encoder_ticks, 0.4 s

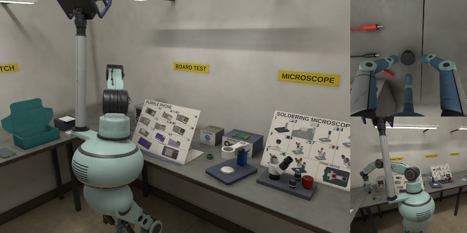R joints -52 66 48 -8 61 0, 401 537 55, 1 -1 -100, 57 82 0, 53, tips 0 -34 146, 30 17 146, -30 17 146. Torso joints 270. Base. Camera -829 -1006 686, 74 59 -31, 62 -78 -1
1462,2800,2590,1957,2748,2047,53,0,-34,146,30,17,146,-30,17,146,270,0,0,2048

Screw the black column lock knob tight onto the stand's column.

1464,2827,2597,1961,2711,2047,53,0,-35,146,30,17,147,-30,17,146,270,0,0,2048
